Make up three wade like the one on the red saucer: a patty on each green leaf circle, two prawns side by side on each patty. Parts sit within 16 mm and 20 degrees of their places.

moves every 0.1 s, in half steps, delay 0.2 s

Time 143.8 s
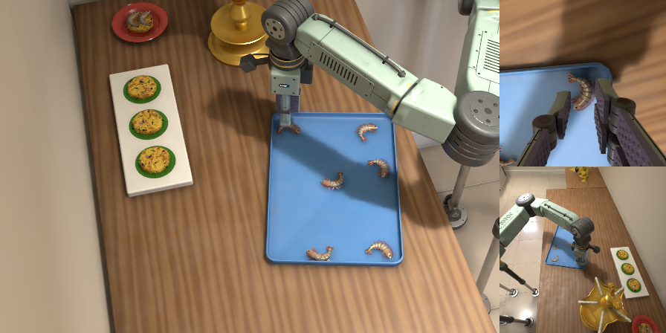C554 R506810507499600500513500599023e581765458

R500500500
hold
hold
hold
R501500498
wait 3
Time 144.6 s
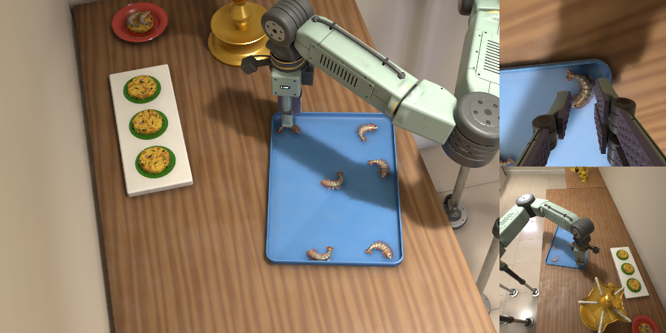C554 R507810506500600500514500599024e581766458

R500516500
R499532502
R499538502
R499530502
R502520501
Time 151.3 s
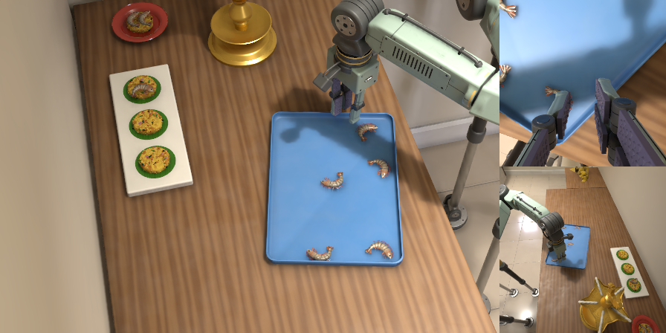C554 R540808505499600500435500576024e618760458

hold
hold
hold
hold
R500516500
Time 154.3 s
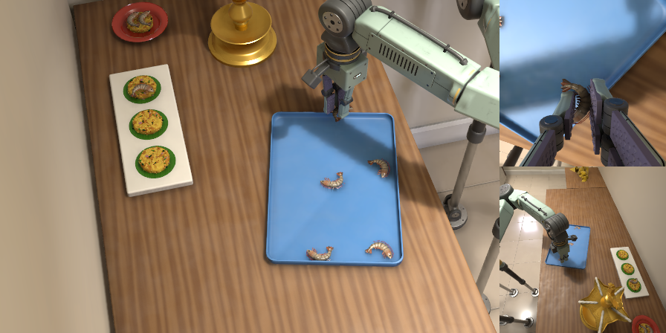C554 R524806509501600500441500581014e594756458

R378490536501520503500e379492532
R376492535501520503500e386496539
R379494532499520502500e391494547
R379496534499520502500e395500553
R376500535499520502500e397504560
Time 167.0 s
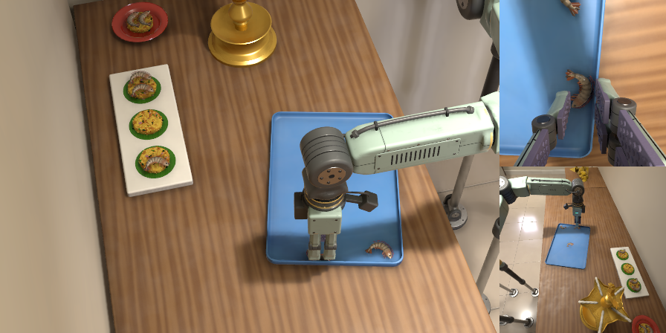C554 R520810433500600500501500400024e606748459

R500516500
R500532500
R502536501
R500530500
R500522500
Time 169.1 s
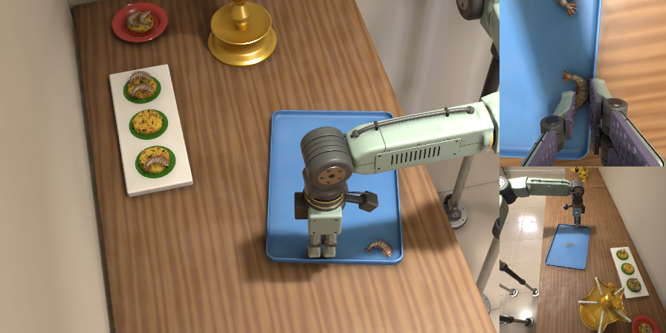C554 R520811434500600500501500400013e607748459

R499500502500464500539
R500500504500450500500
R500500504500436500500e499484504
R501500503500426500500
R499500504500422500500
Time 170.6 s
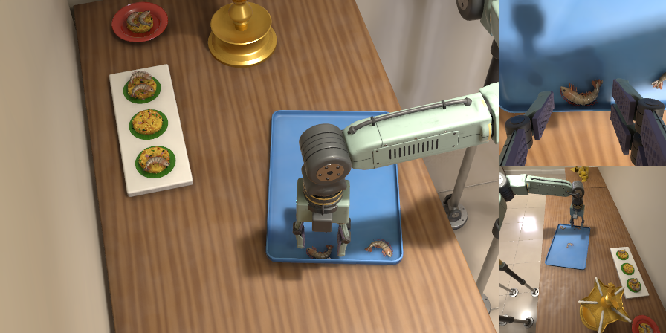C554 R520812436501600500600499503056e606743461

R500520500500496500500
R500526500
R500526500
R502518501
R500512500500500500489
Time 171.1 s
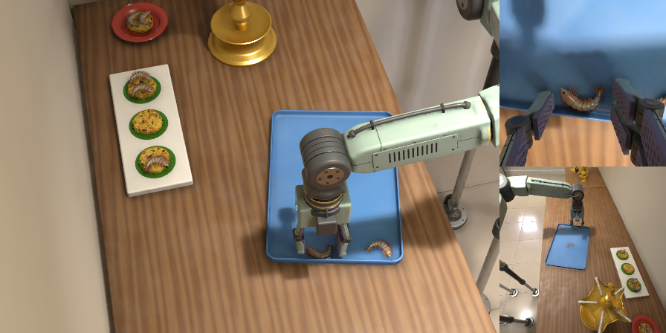C554 R520816436500600500599500511057e606745460

R500506500
hold
hold
hold
R501500503
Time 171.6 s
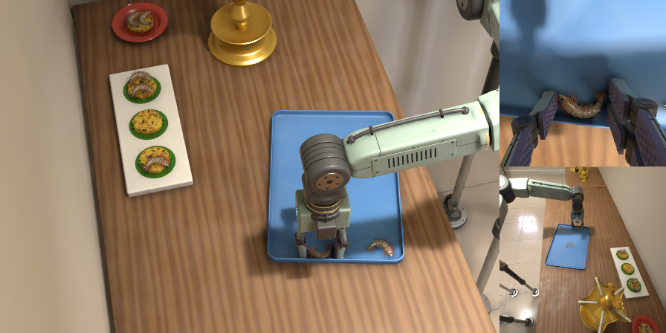C554 R520818436500600500599500511047e606746460

R501498509
R500498517
R500498523
R501500526e505486504
R501500526
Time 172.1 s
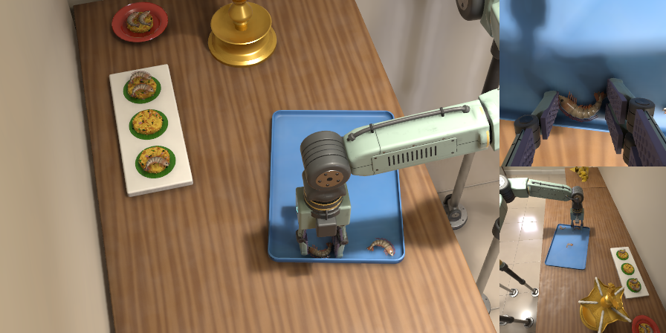C554 R520818439500600500599500511046e607745460

R500500517
R499502508500500500508
hold
R499500502
hold
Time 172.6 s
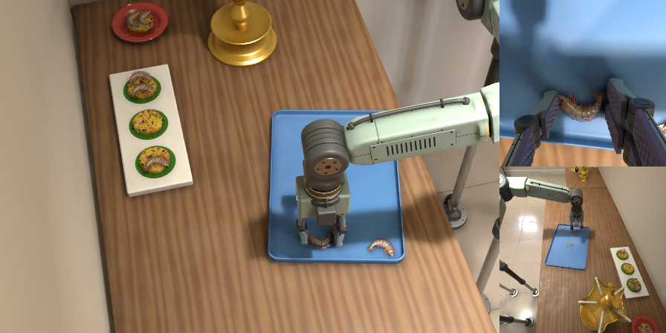C554 R520818443500600500599500511049e608743460

hold
hold
R502482501
R502468501500502500500
R500470500500508500500
R499486497500516500471
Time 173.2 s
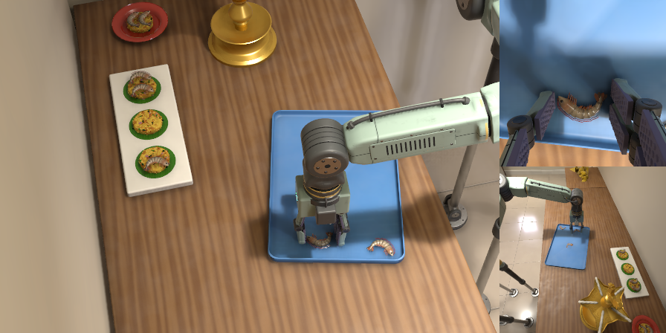C554 R520816443500600500599500511054e608742461

R499492497500532500500
R501492496500550500500e501506498
R501492496500564500500e501506498
R500492496500570500500e501512496
R500492496500572500500e501514496
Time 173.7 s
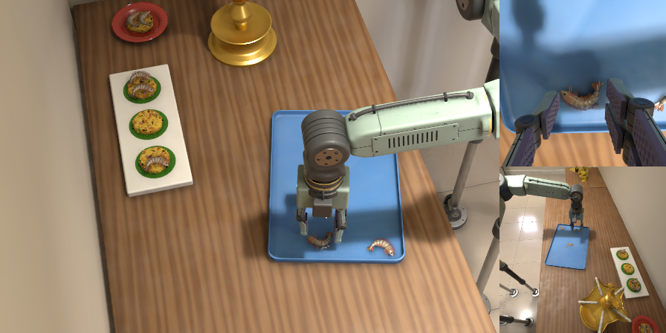C554 R520812443500600500599500483037e608743461

R502494494501576498500e501514496
R501494496500576500500
R500498496500574500500e501514496
R500500496500574500500
R500500496500574500500
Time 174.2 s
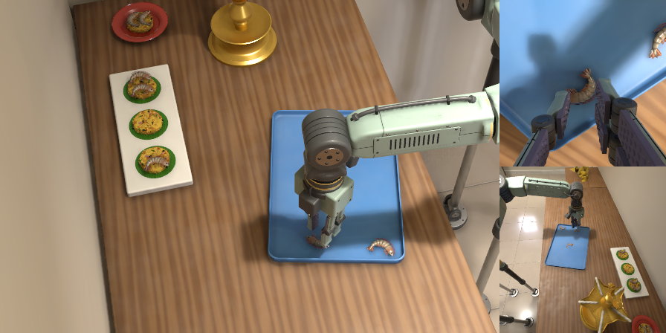C554 R520810442500600500568500426025e609747459

R501500496500568500500e499508497
R501502496500558500500
R501500498500542500500
R500502500500526500500
R501500498500512500500
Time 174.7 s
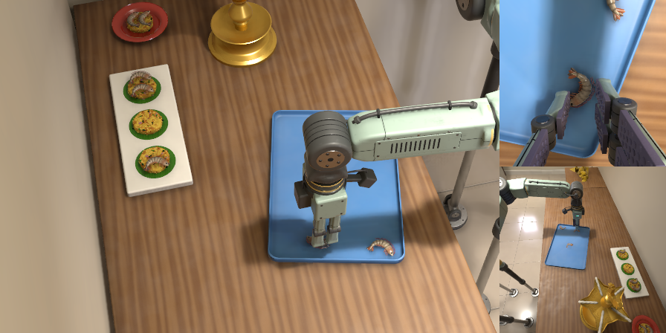C554 R520810441500600500516500401025e609750459

R500500500
hold
hold
R500516500500502500500
R500532500
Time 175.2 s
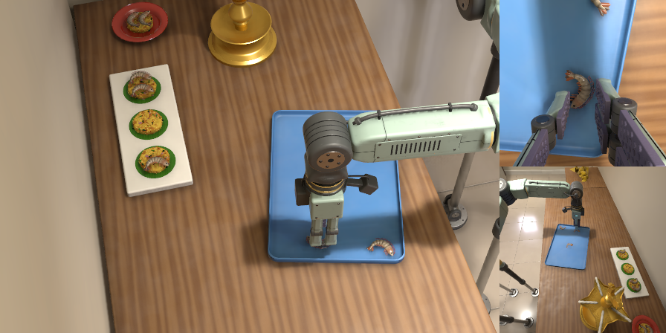C554 R520810441500600500508500400025e609750459

R500538500500502500500
R498530499
R500518500
R500510500500500500488
R500504500
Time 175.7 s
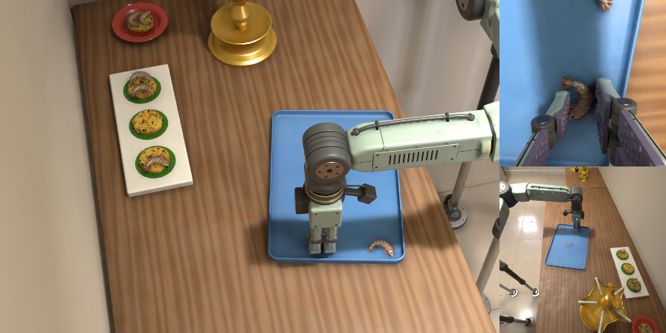C554 R520818440500600500506500400025e609754458

hold
hold
hold
hold
hold
hold
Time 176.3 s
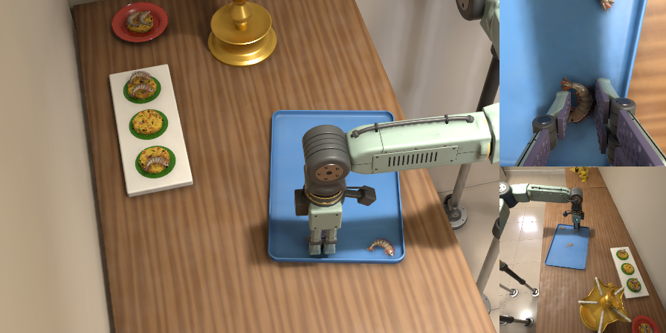C554 R520818440500600500506500400017e609755458

R500498500
R500490500e499488502
R500478500e499480504
R500466500
R500462500
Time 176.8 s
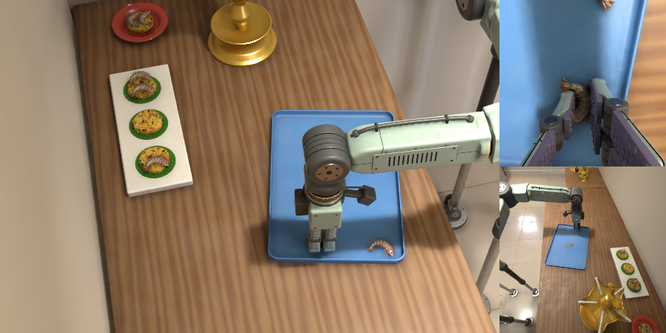C554 R520817440500600500506500400014e609753458

R500474500
hold
hold
hold
R494494504500508500500
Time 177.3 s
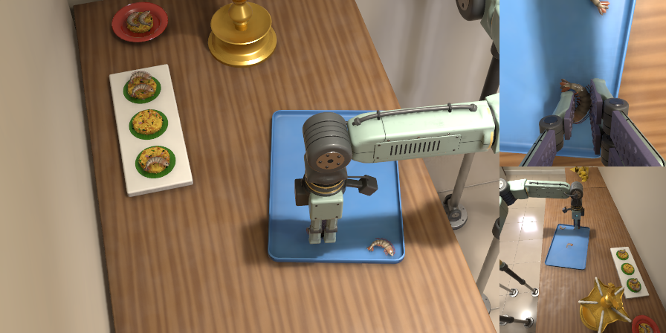C554 R520811441500600500506500400014e609750459

R483486511500518500500
R467482520500536500500
R453486530500552500500e458494499
R441488538500568500500
R434488542498576499500
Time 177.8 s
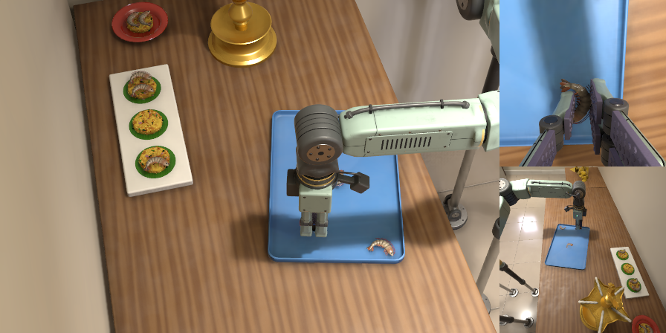C554 R514808444500600500483500401014e604750458

R430488545500580500500
R430488545500578500500e434504506
R430490545500580500500e433498509
R431490543500580500500e434500512
R431492543500580500500e433506514
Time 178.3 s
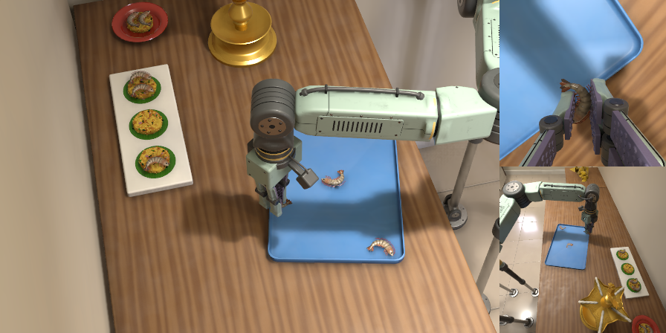C554 R497805456500600500424500435014e586751459

R428494544499580502500e434506516
R431496543499578502500e434510518
R431496543500580500500e430508523
R431500543500580500500e428510527
R430502545499580502500e429510529
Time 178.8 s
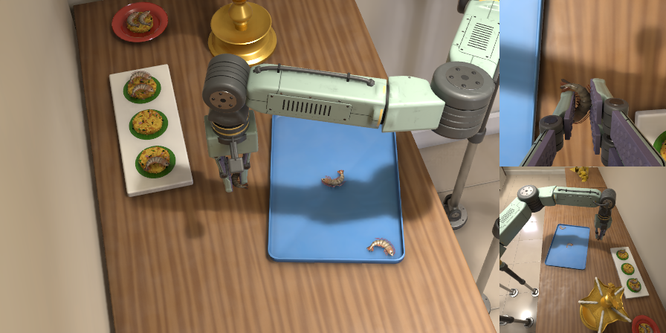C554 R479803467500600500400500501014e568753464

R433504543499578502500e433506533
R430502545499580502500e433506537
R431504543500578500500e435508542
R428506544500582500500e431506549
R431510543499580502500
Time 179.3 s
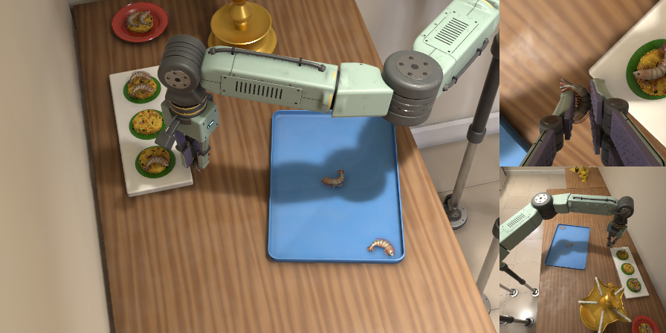C554 R461804478500600500425500566014e550755474

R434510542499578502500
R439510537499570502500
R447510534499560502500
R461512524499544502500
R476516514500528500500
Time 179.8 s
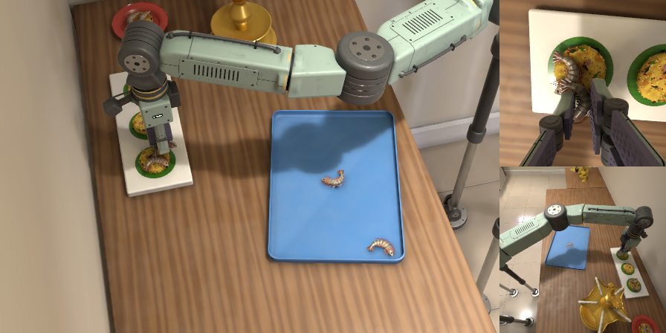C554 R444807488500600500480500598014e534758488

R490520505500514500500
R497524503e498506499
R500518500499500502500
R500508500499498502507
R500502500
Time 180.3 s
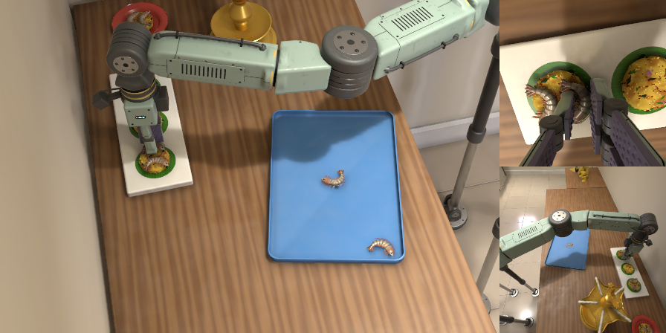C554 R441812490500600500493500600014e531760491

R500500500500500500500
hold
R500500500
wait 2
R500488500
R503478499
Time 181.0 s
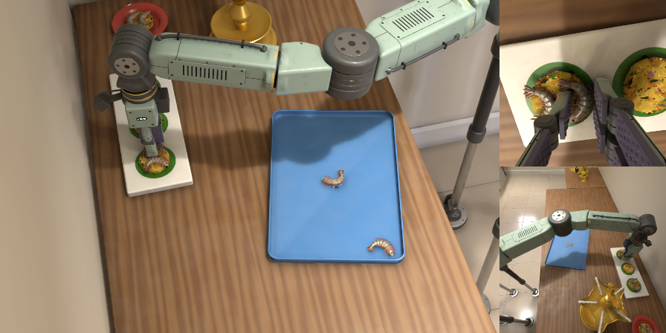C554 R441812490500600500493500600021e531760490

R514472497500498500500
R532478495500496500515
R564482487500490500500e561486437
R592484483500486500500e585488420
R620486476501482498500e612490411
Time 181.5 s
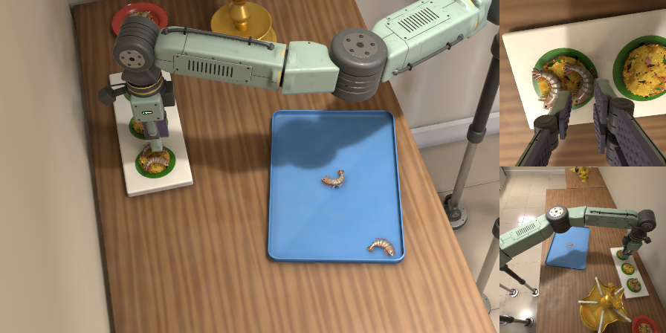C554 R448806489500600500490500599026e537757484

R632488476503480499500e618492418
R641494475503478499500e628494425
R643498476503478499500e632498438
R641502475501478496500e633500451
R641506475501478496500e633506462
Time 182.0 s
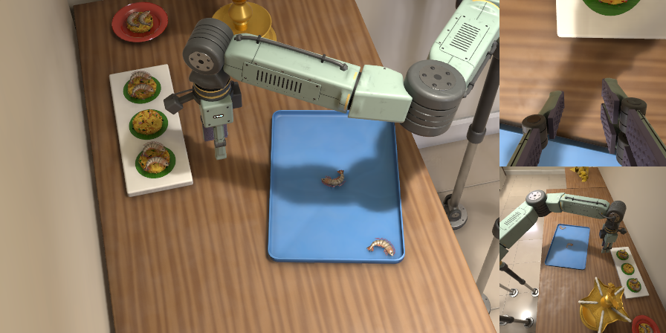C554 R481804483499600499473500596036e569755463

R641510475501480496500e638508472
R639512475503480499500e636510484
R628514477503480499500e628512494
R609518481501482498500e610514502
R580522487501488496500e581514504
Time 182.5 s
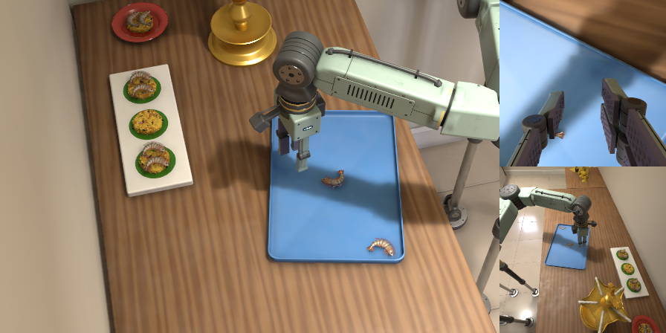C554 R516806477499600500456500590036e604757457

R548522490501494496500e547510505
R523514496
R507506498501498498500
hold
hold
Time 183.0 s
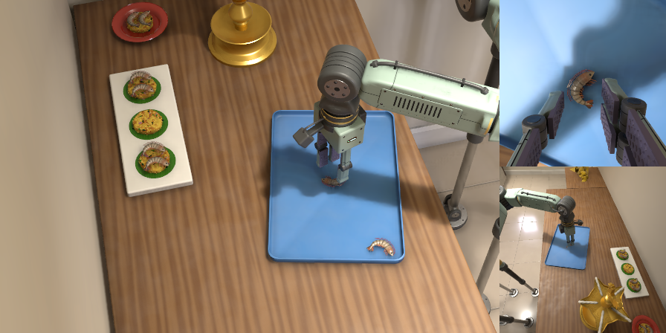C554 R528810475500600500450500587036e616759458

hold
R500518500
R500534500500498500500
R500538500
R501528498
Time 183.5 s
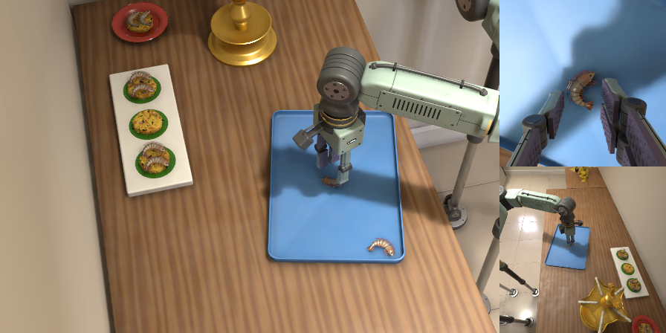C554 R528814475500600500450500586036e616761458

R500518500
R500510500500500500489
hold
hold
hold
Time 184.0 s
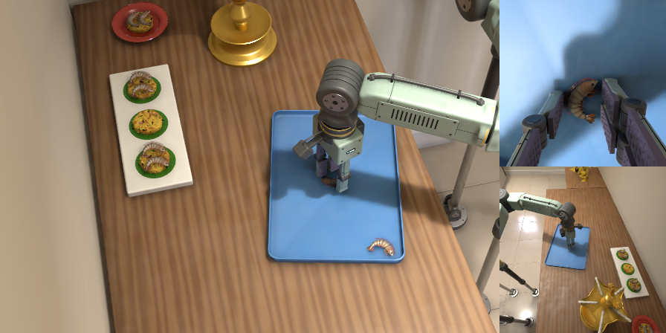C554 R528818475500600500449500586033e616764458

hold
hold
hold
R500490500
R500478500
R500466500e504478501
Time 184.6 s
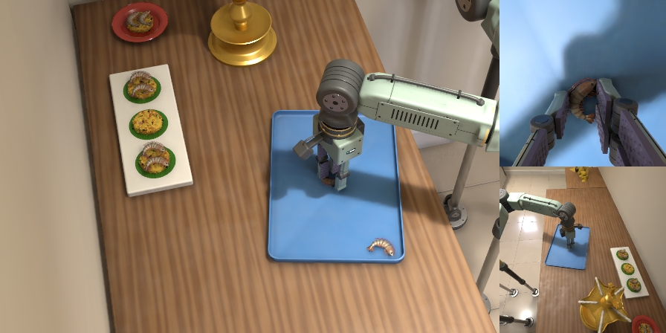C554 R528817475500600500449500586026e616764458

R500462500
R500474500
hold
hold
hold
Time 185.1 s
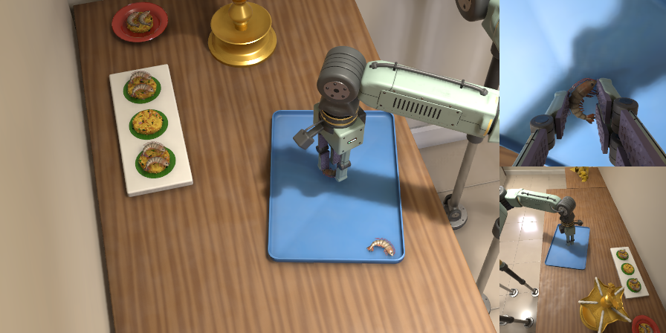C554 R528811475500600500449500586026e616760458

R490494503500492500500
R479486505500480500500
R461482513500464500500
R444484518500448500500e443472498
R428486522499432502500e427468501
R418488527499422502500e415468505
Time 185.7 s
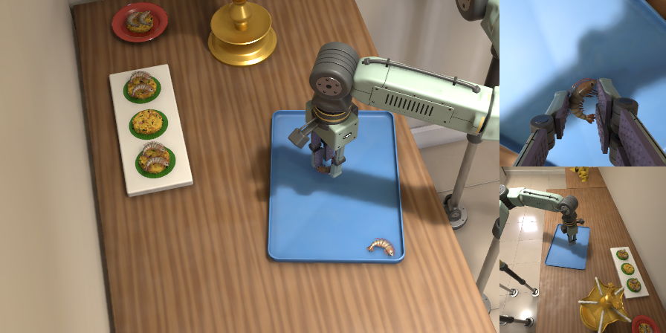C554 R522808477500600501435500576026e608756457

R412488530500418500500e412472508
R415488528500420500500e412474512
R415488528499420502500e415476518
R415490528499418502500e415478522
R415494528500420500500e418480525
